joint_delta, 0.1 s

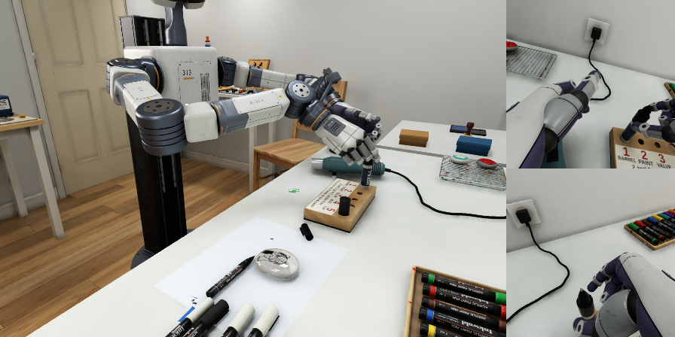R joints 75 28 -76 91 30 -66 118, 716 -43 112, 41 55 -73, 81 -58 2, 24, tips 15 20 124, 15 74 125, 6 43 75, -10 40 66, -21 39 60. L joints 76 41 -79 104 37 -50 116, 657 55 120, 28 -71 -64, -93 -37 0, 0, tips 64 -96 80, 23 -80 105, 5 -84 111, -13 -78 106, -32 -68 91. Torso joints 527. Base. Camera 879 -795 350, -51 78 -35, 84 55 0

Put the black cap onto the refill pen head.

R509527512536518481493501t500500500i500500500m500500499l500500500 L500500500500500499500501t500500500i500500500m500500500r500500500l500500500
